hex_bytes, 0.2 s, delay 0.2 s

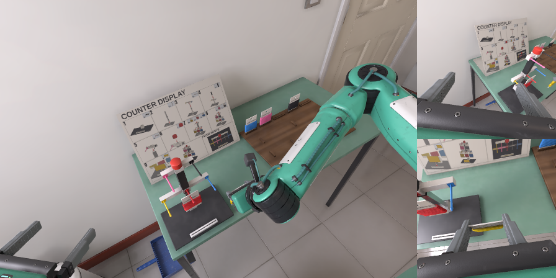R 28 592 325, -32 77 56, 87 0 49, 55. L -342 415 154, 8 40 91, 99 9 -13, 110. Base. Camera 1515, -8 74 67, 99 11 0

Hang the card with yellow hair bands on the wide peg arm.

7B75327CA80C8107F3916800800800800800800000800800800
